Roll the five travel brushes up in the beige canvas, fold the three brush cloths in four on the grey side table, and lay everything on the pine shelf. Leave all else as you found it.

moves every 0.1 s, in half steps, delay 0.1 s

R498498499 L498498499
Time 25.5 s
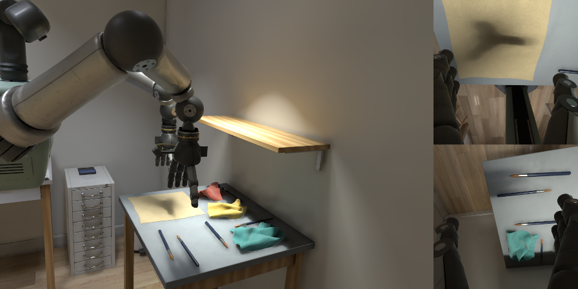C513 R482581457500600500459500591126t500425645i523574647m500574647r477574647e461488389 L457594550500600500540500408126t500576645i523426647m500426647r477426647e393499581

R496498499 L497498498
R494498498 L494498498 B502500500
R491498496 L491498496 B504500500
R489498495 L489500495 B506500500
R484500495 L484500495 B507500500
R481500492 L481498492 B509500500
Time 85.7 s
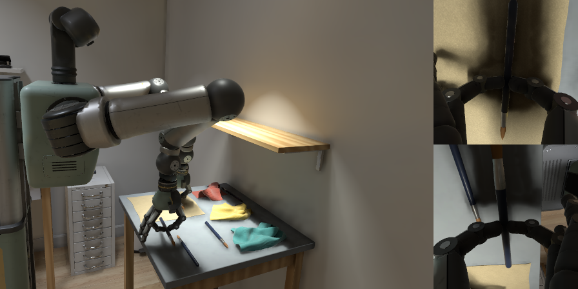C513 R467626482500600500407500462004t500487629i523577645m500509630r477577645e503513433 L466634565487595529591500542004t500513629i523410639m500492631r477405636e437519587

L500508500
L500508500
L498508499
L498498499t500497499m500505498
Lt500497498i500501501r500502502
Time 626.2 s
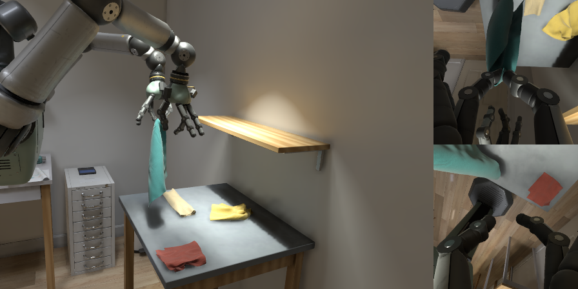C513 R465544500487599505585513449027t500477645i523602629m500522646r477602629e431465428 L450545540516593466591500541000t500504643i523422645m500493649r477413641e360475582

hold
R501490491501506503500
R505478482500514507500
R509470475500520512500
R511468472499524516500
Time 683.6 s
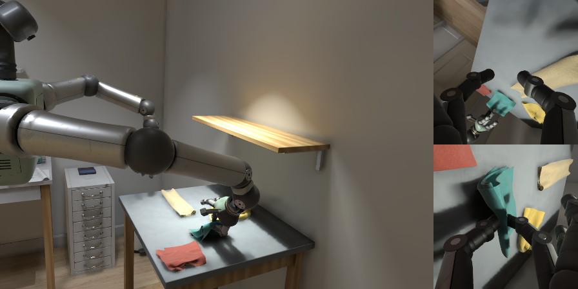C513 R507619490469570565470428563000t500485644i523577645m500503647r477578645e466540403 L432609572505582443559544568030t500525645i523398629m500477646r477397629e356521608

R517524463503500502500
R515522462
R515518462
R515514467
R512512470
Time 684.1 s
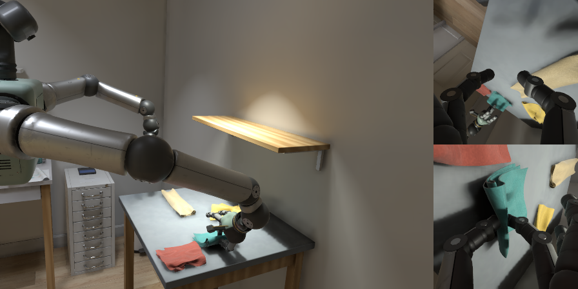C513 R513627479467567567471426560000t500486644i523577645m500503647r477578645e466544404 L432609572505582443559544568030t500525645i523398629m500477646r477397629e356521608

R509510475
R506506480
hold
hold
R498498499
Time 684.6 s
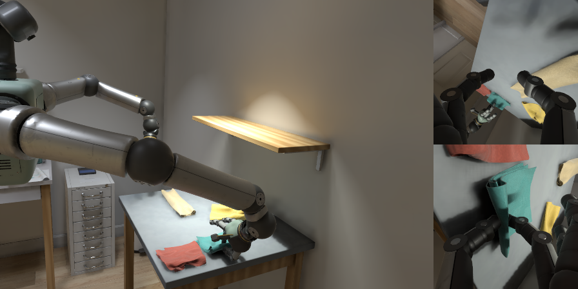C513 R515629473467567567471426560000t500486644i523577645m500503647r477578645e466546405 L432609572505582443559544568030t500525645i523398629m500477646r477397629e356521608

hold
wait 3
R496498499
R494498501
hold
hold
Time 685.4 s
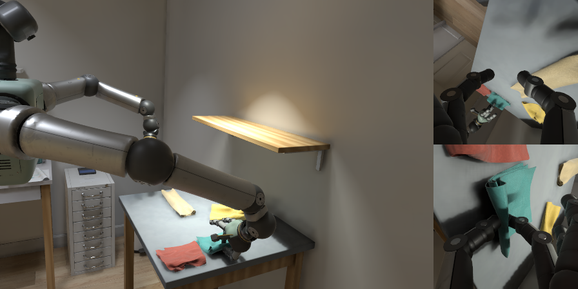C513 R515629474467567567471426560000t500486644i523577645m500503647r477578645e466546405 L432609572505582443559544568030t500525645i523398629m500477646r477397629e356521608

hold
Rt500521489i500503499m500466476r500503499
Rt500509496i500512494m500487490r500512494
Rt500493500i500519489m500512498r500517490
Rt500488501i500518488m500522500r500517490
Rt500485501i500513491m500524500r500513491
Rt500490501i500510492m500517501r500510492
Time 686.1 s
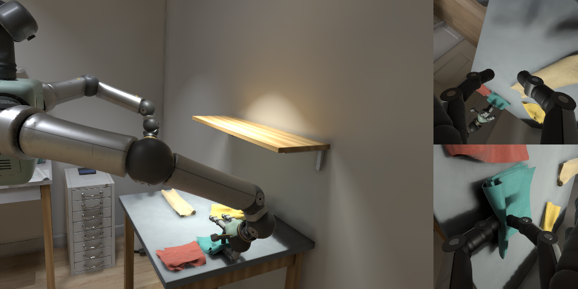C513 R515629474467567567471426560010t500482644i523593637m500510645r477592637e466546405 L432609572505582443559544568030t500525645i523398629m500477646r477397629e356521608

Rm500506500
Rt500499500
Rr500502498
hold
hold
